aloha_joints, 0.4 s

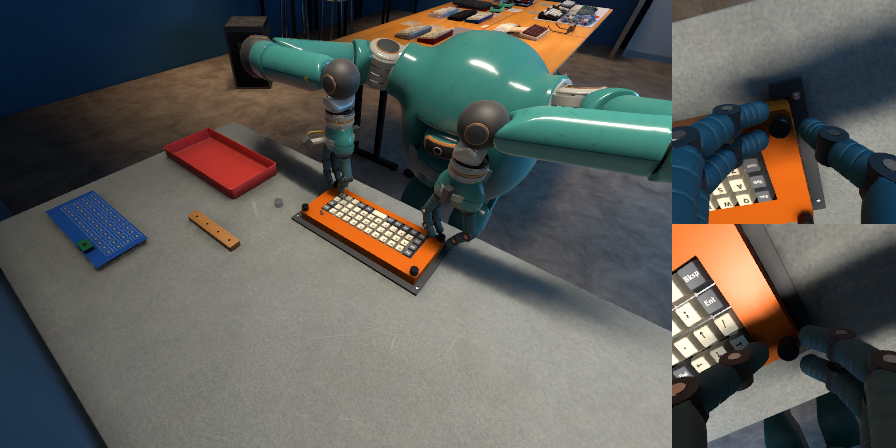R joints 114 68 -64 127 100 -95 -158, 407 -134 46, 0 -1 -100, -42 -91 1, 21, tips 0 -19 145, 12 18 146, -12 19 146. L joints 131 73 -86 129 -75 82 158, 403 140 45, 0 0 -100, 26 97 0, 21, tips 0 19 145, 12 -18 147, -12 -19 146. Torso joints 316. Base. Camera 887 257 501, -56 -46 -69, -64 76 1
[2.295, 1.268, -1.495, 2.246, -1.310, 1.429, 2.759, 0.17, 0.000, 0.019, 0.145, 0.012, -0.018, 0.147, -0.012, -0.019, 0.146, 1.987, 1.184, -1.109, 2.224, 1.751, -1.662, -2.765, 0.17, 0.000, -0.019, 0.145, 0.012, 0.018, 0.146, -0.012, 0.019, 0.146, 0.316, 0.000, 0.000, 0.000]

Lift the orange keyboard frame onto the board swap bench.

[2.316, 1.273, -1.466, 2.230, -1.269, 1.463, 2.675, 0.17, 0.000, 0.020, 0.145, 0.012, -0.019, 0.147, -0.012, -0.019, 0.146, 2.020, 1.186, -1.091, 2.208, 1.791, -1.686, -2.712, 0.17, 0.000, -0.019, 0.145, 0.012, 0.018, 0.146, -0.012, 0.019, 0.146, 0.316, 0.000, 0.000, 0.000]
